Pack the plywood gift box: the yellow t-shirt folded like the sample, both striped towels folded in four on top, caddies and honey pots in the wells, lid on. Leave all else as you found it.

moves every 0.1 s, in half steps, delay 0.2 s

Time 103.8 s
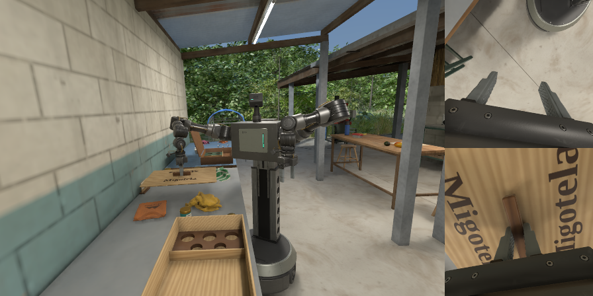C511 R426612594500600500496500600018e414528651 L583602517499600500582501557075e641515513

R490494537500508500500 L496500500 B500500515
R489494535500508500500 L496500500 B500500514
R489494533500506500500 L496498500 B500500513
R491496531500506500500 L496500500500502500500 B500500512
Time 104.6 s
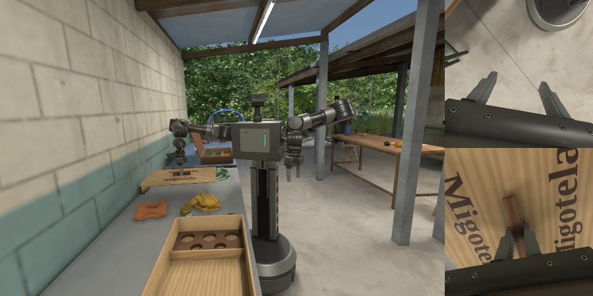C511 R425613597500600500497500600018e410532654 L591602518500600500578500562075e650515519

R496494518500504500500 L494500499 B500500505
R497496514 L496498500
R497496512 L496500500500502500500 B500500502
R497496510500502500500 L496500500
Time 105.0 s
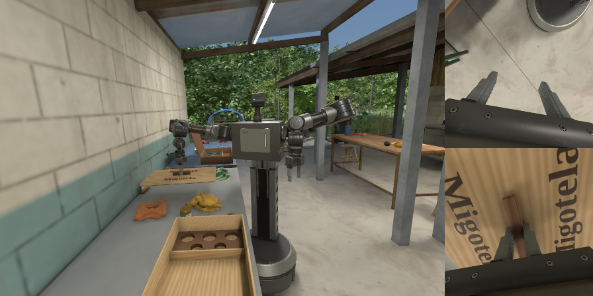C511 R425612598500600500499500600018e410533655 L592602518499600500578501563075e651515520

R499494508 L496500500
R499494508 L496498500
R502494504
hold
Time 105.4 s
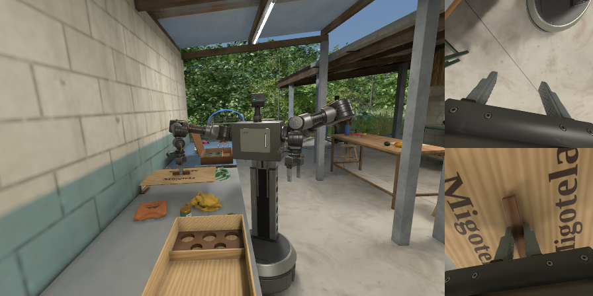C511 R424612599500600500499500600018e410534657 L591602518499600500578501562075e651514520

hold
hold
B500500505
B500500518
B500500535
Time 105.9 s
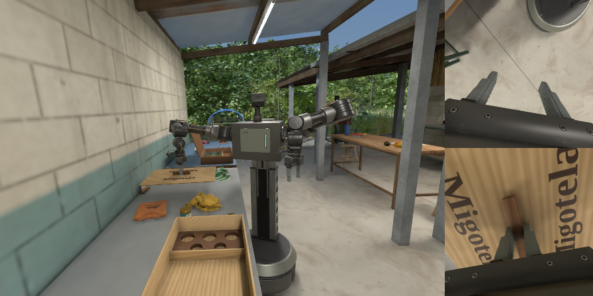C511 R424612599500600500499500600018e410534656 L591602518499600500578501563075e651514520

R504494496 L506500501 B500500550
B500500560
B500500568
R502494500 L504500500 B500500573
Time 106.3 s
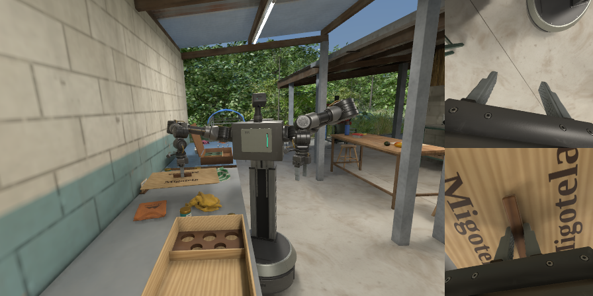C511 R432612580500600500486500599018e410534635 L608602522499600500569501572075e666514532

B500500572
R502494500 B500500566
L500500502 B500500557
B500500547
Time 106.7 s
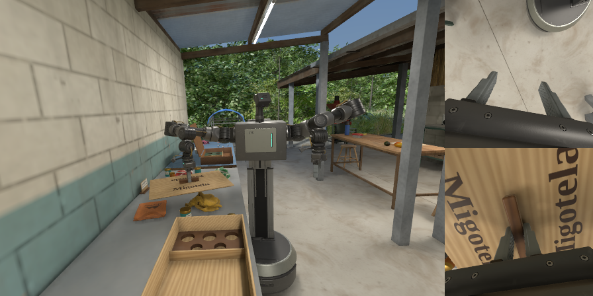C511 R448612553500600500466500594018e415534602 L633602532499600499553501585075e688515555

R498496504 B500500532
L498498500 B500500515
R495496506 L496498500 B504500503
B514500498
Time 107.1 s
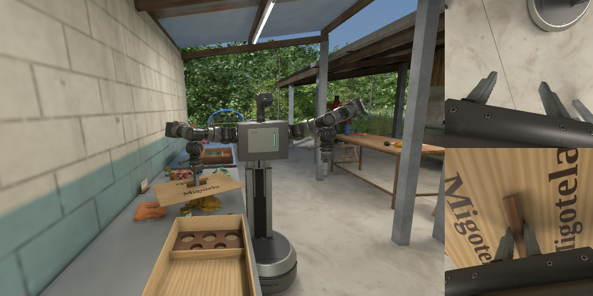C511 R458612541500600500457500590018e420534588 L644603540499600499544501590075e696515566

B526500499
B537500500
B547500500
B556500500
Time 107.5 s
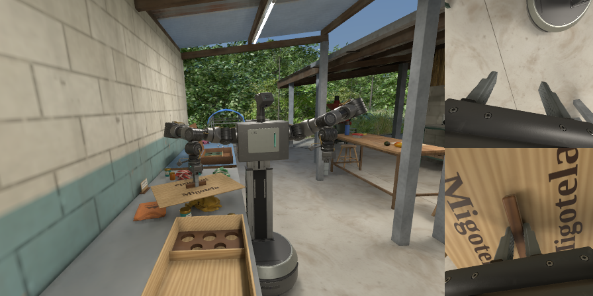C511 R457612533500600499457501590018e420534578 L643602531499600499544501590075e696514557

B562500500
B566500500
B568500500
R502496498 B568500500
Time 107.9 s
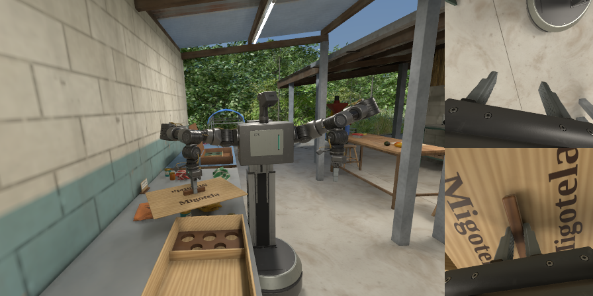C511 R457612508500600499457501590018e420534553 L643602505499600499544501590075e696514532

B565500500
B561500500
B555500500
B548500500
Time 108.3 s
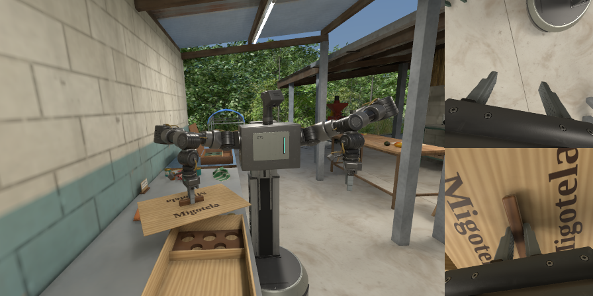C511 R458613479500600500457500590018e420534525 L643603476499600500544501590075e696514504

B538500500
B527500500
B515500500
hold
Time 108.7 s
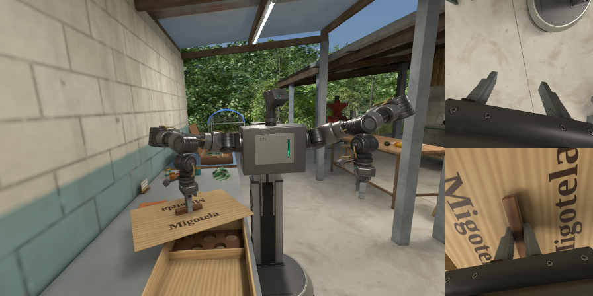C511 R458613462500600500457500590018e420534508 L643603459499600500544501590075e696514487

hold
hold
hold
hold
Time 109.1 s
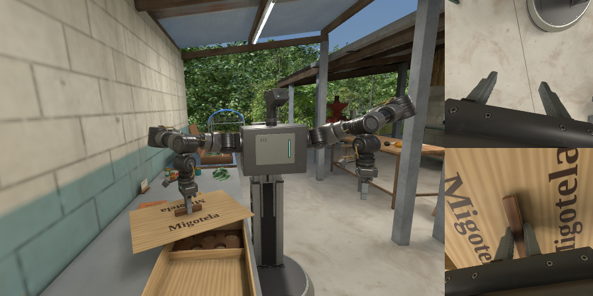C511 R458612462500600499457501590018e420534507 L643602459499600499544501590075e696514486

hold
hold
hold
R486494497500494500500
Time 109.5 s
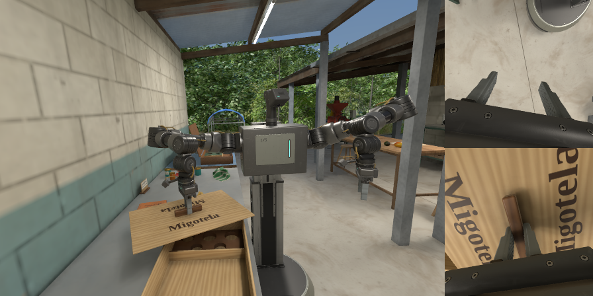C511 R458612461500600500457500590018e420534507 L643602459499600499544501590075e696514486

R469496489500486500500e497490512
R448496481500480500500e497486516
R434494476500474500500e495492516
R424494475500470500500e495500512
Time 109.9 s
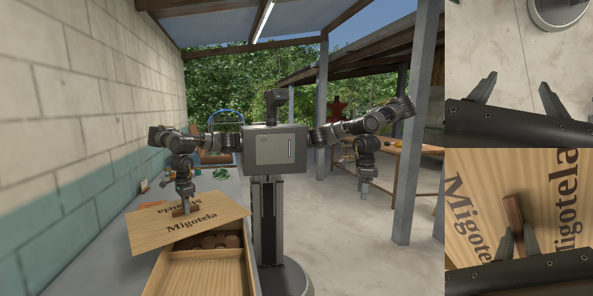C511 R453613459500600500449500586018e420533509 L643602459499600499544501590075e696514486

R422494473500470502500e495504508
R420496472500472502500e498502504
R422494473498472502500e502498496
R422494473498470502500e505494492
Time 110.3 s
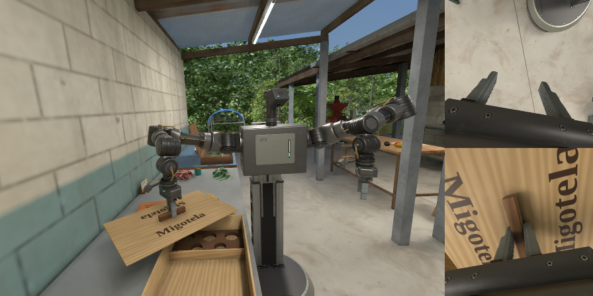C511 R437612454501600500432500573018e419533510 L643602459499600499544501590075e696514486

R422494473500468502500
R424494473500470502500
R424496471500470502500
R426496473498470502500
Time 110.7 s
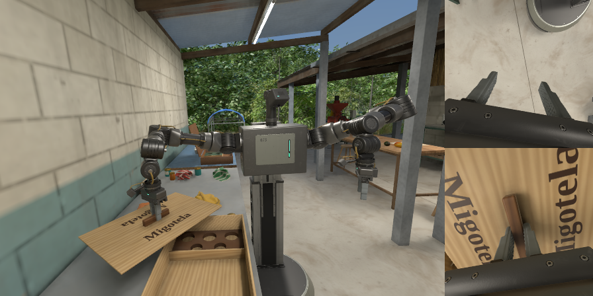C511 R422612449501600500417500557018e420532508 L643602459499600499544501590075e696514486

R428498477498470502500
R433502482500470500500
R437504484500470500500
R441508486500470502500
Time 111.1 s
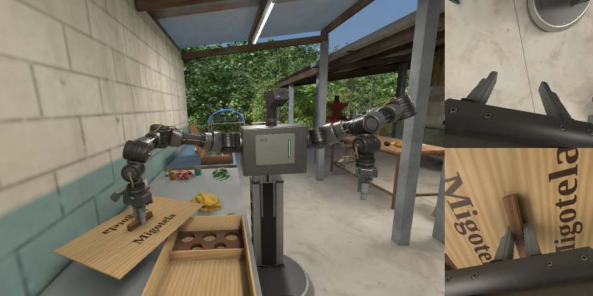C511 R408613444501600500407501537018e423532502 L643602459499600499544501590075e696514486

R439508488500470502500
R441508488500470502500
R441510488500472502500
R449518489500474502500
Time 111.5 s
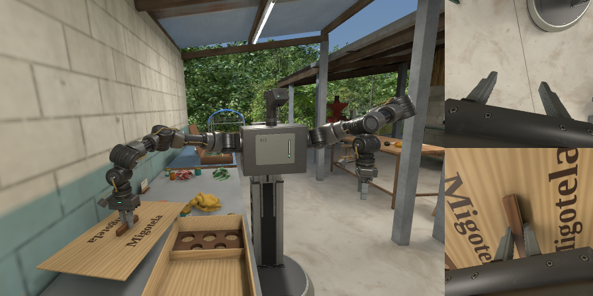C511 R396616442501600500401501516018e428535493 L643602459499600499544501590075e696514486

R459530492500480502500e531558445
R476552496500488502500
R490568499
R498568502
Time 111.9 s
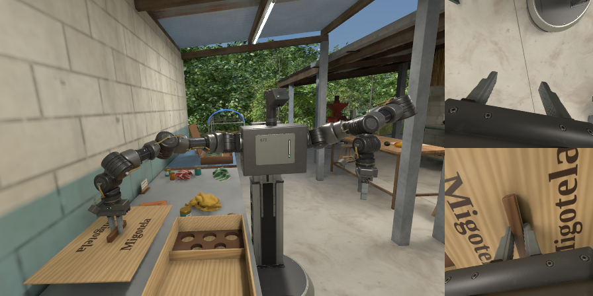C511 R388622440500600500400500502018e433544484 L643602459499600499544501590075e696514486

R500558502500500500500
R502542502
R504526502
R502510502e506516497
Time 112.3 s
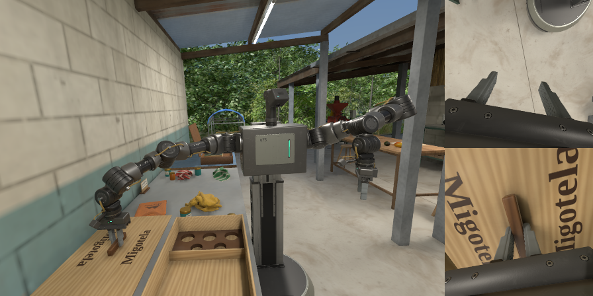C511 R387635440500600500400500502018e433553483 L643602459499600499544501590075e696514486

Re505510494
hold
hold
hold
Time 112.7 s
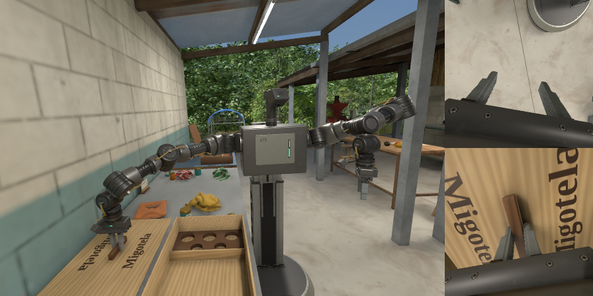C511 R387638440500600500400500501018e434555483 L643602459499600499544501590075e696514486

hold
R502492500
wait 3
R502500502
R504510502
R504522504
R504528504
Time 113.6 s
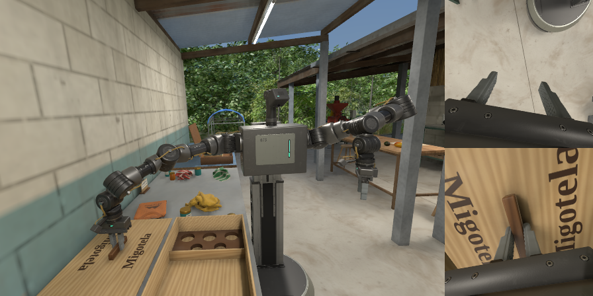C511 R387638440500600500400500502018e434555483 L643602459499600499544501590075e696514486

R504526504
R506522503
R504514502
R504508500
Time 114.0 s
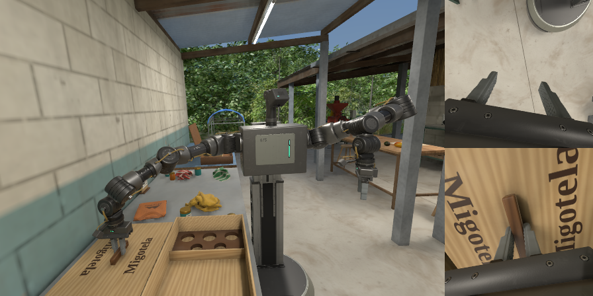C511 R388645441500600500400500502018e433559484 L643602459499600499544501590075e696514486

hold
R502496500
hold
hold
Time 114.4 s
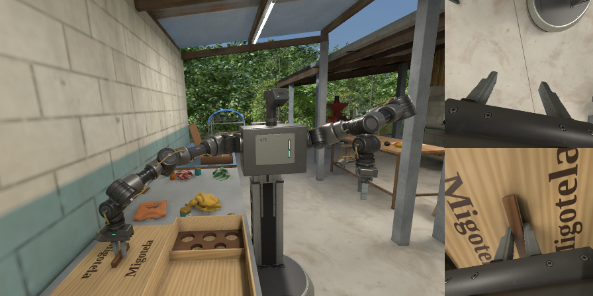C511 R388647441500600500400500502018e434560484 L643602459499600499544501590075e696514486

R502496502
R502498502
R500502502
R500502502
R500502500
R502502500
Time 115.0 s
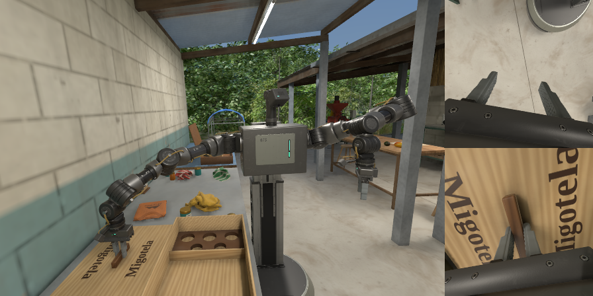C511 R388648441500600500400500502018e434561484 L643602459499600499544501590075e696514486

R502502500
R502502502
R502504502
R500494500
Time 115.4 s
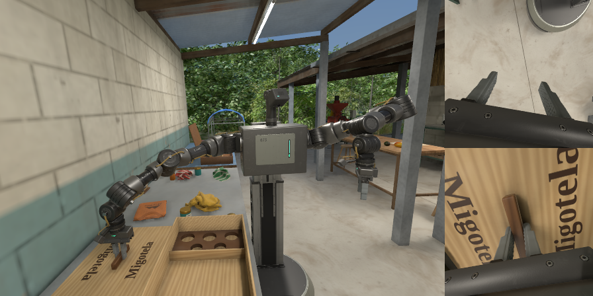C511 R388649441500600500400500502018e434561483 L643602459499600499544501590075e696514486

hold
R500494500
hold
hold
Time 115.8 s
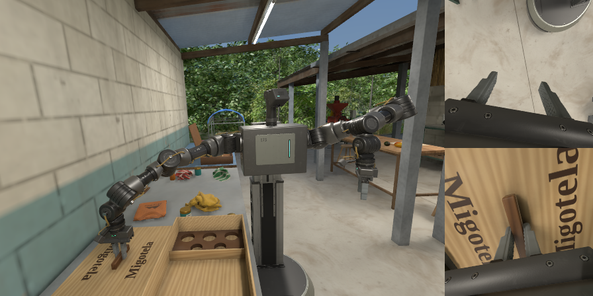C511 R388649440500600500400500502018e434561483 L643602459499600499544501590075e696514486

hold
R502498502500500500532
hold
hold
hold
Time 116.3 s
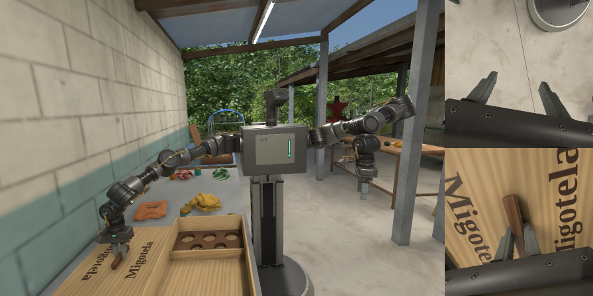C511 R388648441500600500400500502027e434561483 L643602459499600499544501590075e696514486

hold
hold
hold
hold
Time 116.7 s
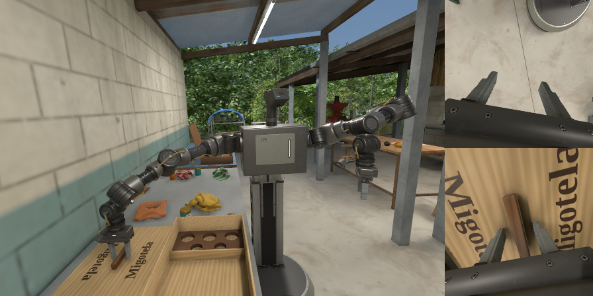C511 R388648441500600500400500502050e434561483 L643602459499600499544501590075e696514486

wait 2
R500502500
hold
R500502500
hold
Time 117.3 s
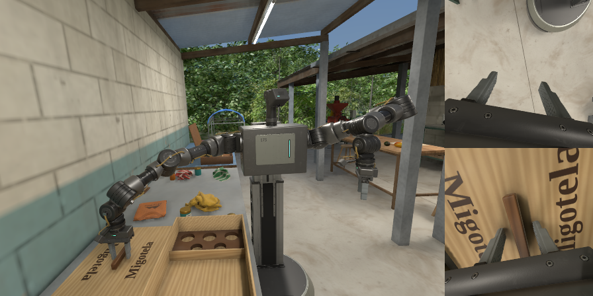C511 R388649441500600500400500501050e434562483 L643602459499600499544501590075e696514486

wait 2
R502480502
R503458506
R505430511
R508414519
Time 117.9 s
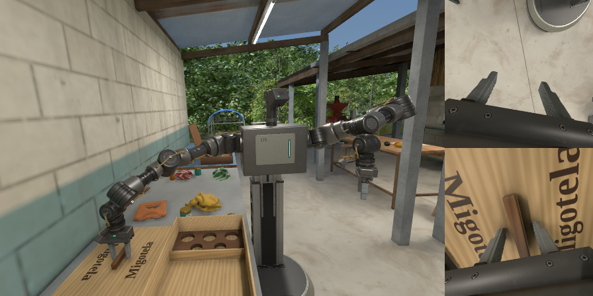C511 R388647441500600500400500501050e432558485 L643602459499600499544501590075e696514486

R515416534500502500500
R521434552500506500503
R527454573502508498500
R530470585502510498505
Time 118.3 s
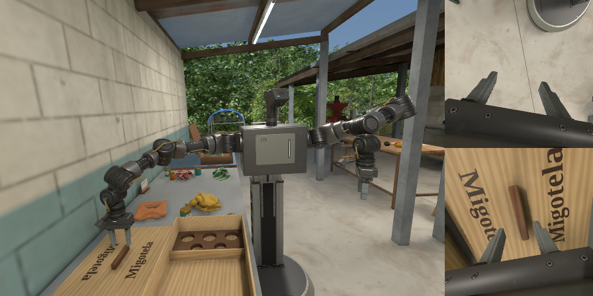C511 R390632445500600499400500503050e424546497 L644602459499600499544501590075e696514486

R530478587500510498500
R528482585500512500500
R525484575502510500500
R520486560502508500500
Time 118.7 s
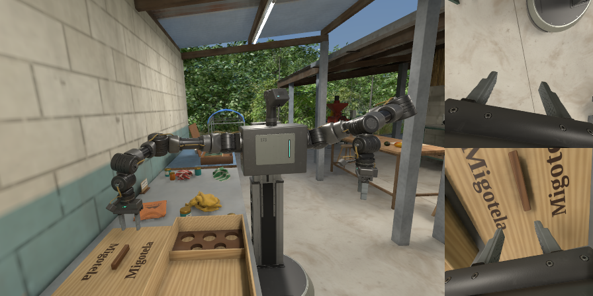C511 R395626459500600499400500508055e416544514 L643602459499600499544501590075e696514486

R516492542502506498500
R510498521
hold
R500500500
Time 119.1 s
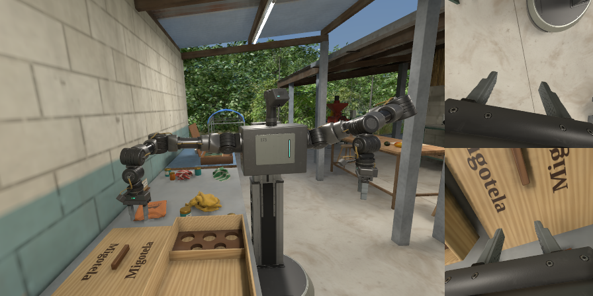C511 R400624472500600500401500514055e412545529 L643602459499600499544501590075e696514486

hold
hold
hold
R500496500 L500496500
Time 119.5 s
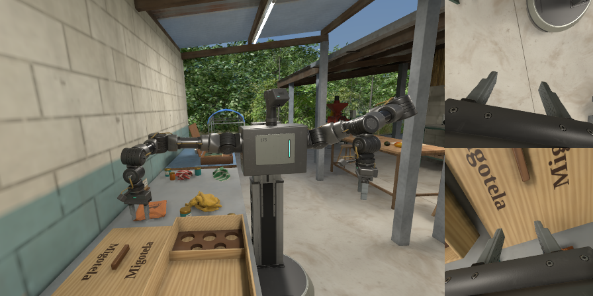C511 R400624472500600500401500514055e412544529 L643602459499600499544501590075e696514486

R500486500e500480502 L500484500e500484500
R500470500e500464502 L500470500e500468500
R502452500e500454502 L500454500e500454500
R502442502e500450502 L502444502e500450502
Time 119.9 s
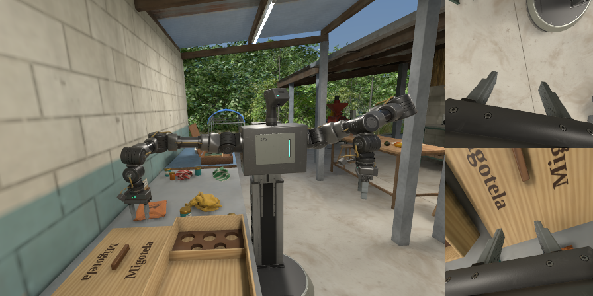C511 R400621472500600500401500514055e412541529 L643599459499600499544501590075e696512486

R500442500e500448502 L500442500e500448504
R500452500e500454502 L500452500e500454502
R500458500e500458502 L500458500e500458500
R500458500e500458502 L500458500e500458500
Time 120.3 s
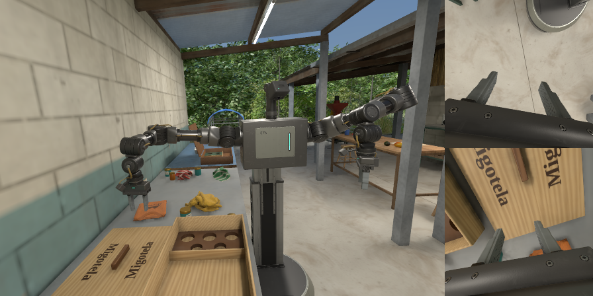C511 R400610472500600500401500514055e412532529 L643589459499600499544501590075e696502487

R500456500e500456500 L500458500e500458500
R500456500e500458502 L502458502e500458498
R500454500e500454502 L500454500e500454500
R500456500e500458502 L500456500e500456500
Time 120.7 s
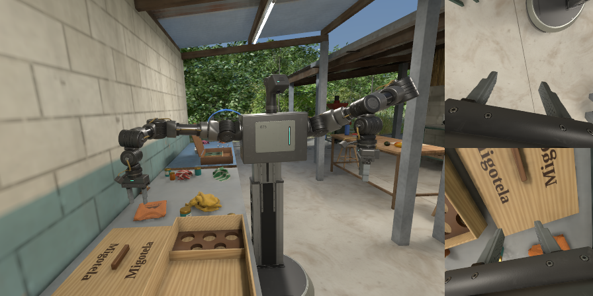C511 R400602472500600500401500514055e412523529 L643581459499600499544501590075e696494487

R500458500e500458502 L500458500e500456500
R500464500e500462502 L500464500e500460498
R500474500e500466502 L500474500e501468494
hold
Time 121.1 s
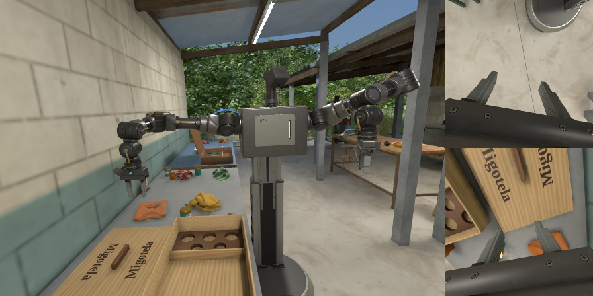C511 R400594472500600500401500514055e412515529 L643572459499600499544501590075e696485487

hold
R500500502500500500500
R500498500
hold
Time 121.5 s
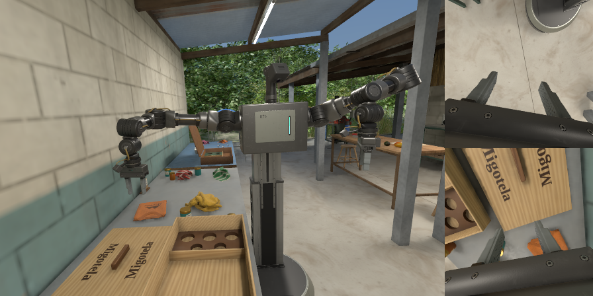C511 R400593472500600500401500514055e412513529 L643571459499600499544501590075e696483486

R502500500500500500511
R513502495500498500500
R529506489500496500500
R554512477500492500500e504500480
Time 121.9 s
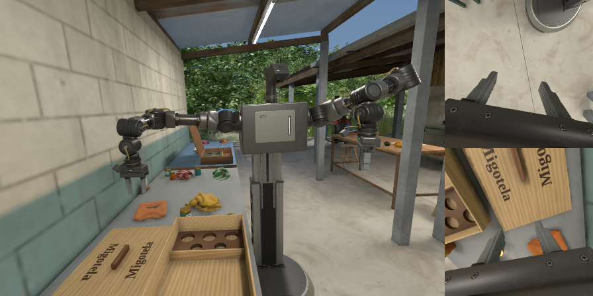C511 R400593472500600500401500514056e412513529 L643571459499600499544501590075e696483486

R575516467500488500500e507498471
R590520460500486500500 L502500500
R594520459500486500500
R594520459498486500500e515494449
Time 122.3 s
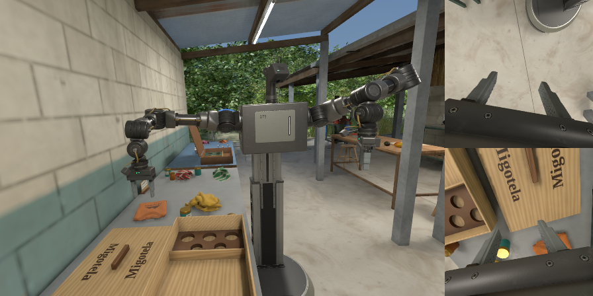C511 R413596466500600500400500507066e413512524 L643571459499600499544501590075e696483486

R594522461498486500500
R592522462500486498500
R594522461500486498500
R596516467500486498500
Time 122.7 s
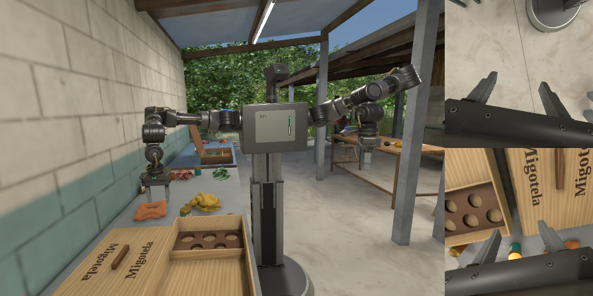C511 R429600459499600500400499499066e415511516 L644571459499600499544501590075e696483486

R599514475498484500500
R600510485498482500500
R601508490500480500500
R601506492500480498500
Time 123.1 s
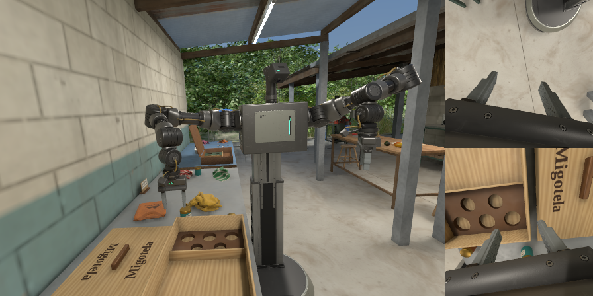C511 R450603453499600500401499487066e422509501 L644571459499600499544501590075e696483486

R601506490500482498500
R603506490500482498500
R601506492500482500500
R603508492500480500500
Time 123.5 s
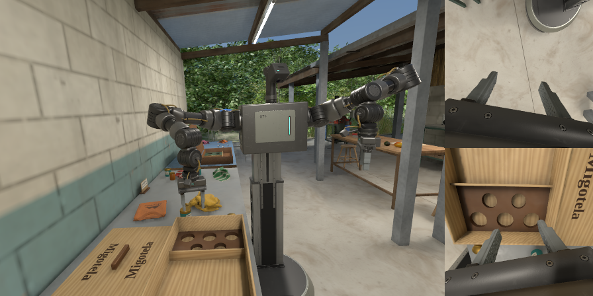C511 R470604451500600500403500475066e431508488 L643571459499600499544501590075e696483486

R601508492500480500500
R601508492500480500500
R601506492500482500500
R593506491500484498500
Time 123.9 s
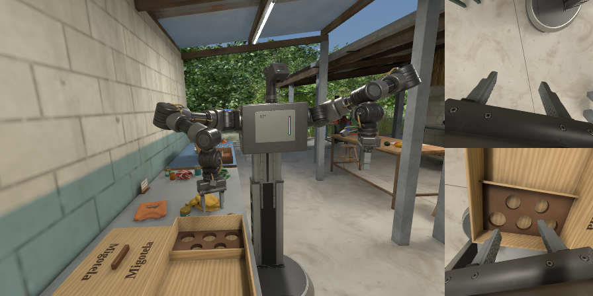C511 R490606450499600500407500462066e443508475 L643571459499600499544501590075e696483486

R579504493500486498500
R561504496500488498500
R542502498500492500500
R524502498
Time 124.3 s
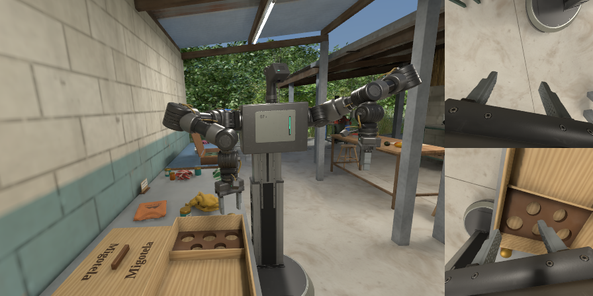C511 R505607448500600500411500454066e453509468 L644571459499600499544501590075e696483486

R510500499498498500500
hold
hold
hold
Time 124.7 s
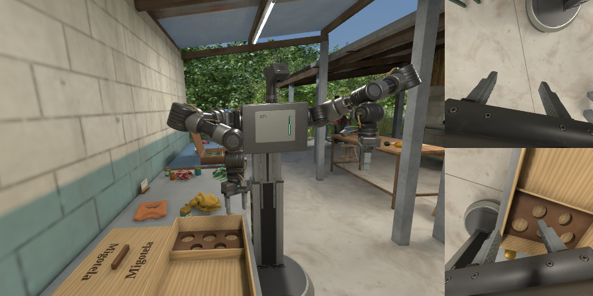C511 R509607448500600500413500451066e458510464 L644571459499600499544501590075e696483486

hold
hold
B500500496
B500500490
B500500482
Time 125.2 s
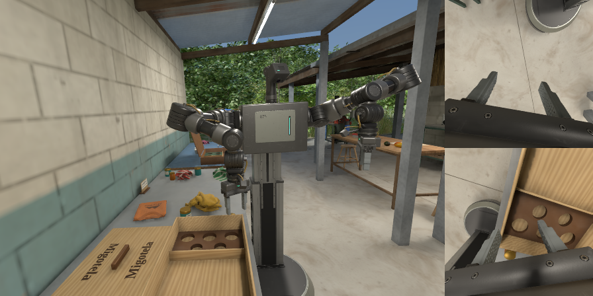C511 R509607448500600499413500451066e458510465 L643571459499600499544501590075e696483486

B500500476
R496502502 L496498500 B500500470
Re502494500 B500500464
B500500458
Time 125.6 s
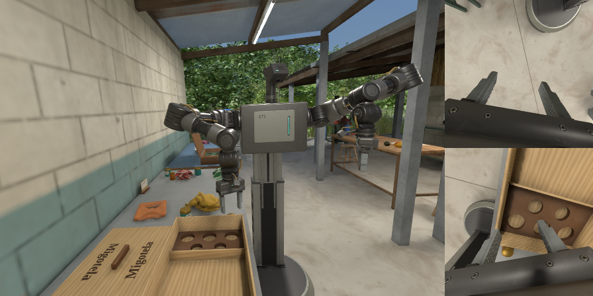C511 R503607452500600499410500456066e454510470 L638571455499600499549501587075e693483480

L498500500 B500500453
B500500448
B500500442
B500500437
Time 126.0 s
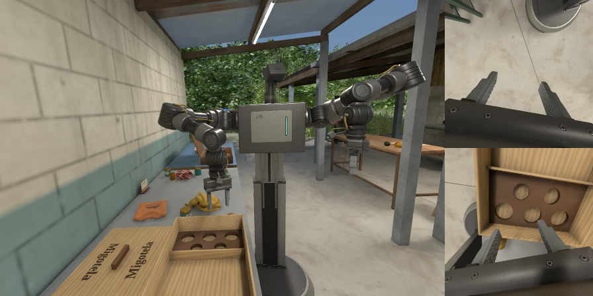C511 R487607463500600500405500470066e440509489 L621571446499600500561501579075e678483462

B500500433
R498498502 B500500429
B500500424
B500500422
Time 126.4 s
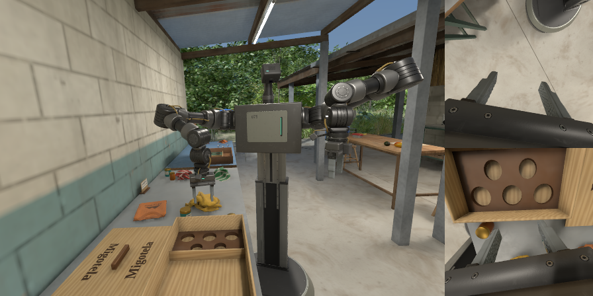C511 R469607481500600500401500489066e428509515 L597571438499600500575501566075e656483443

B500500419
B500500417
B500500413
R500500502 L498498502 B500500413
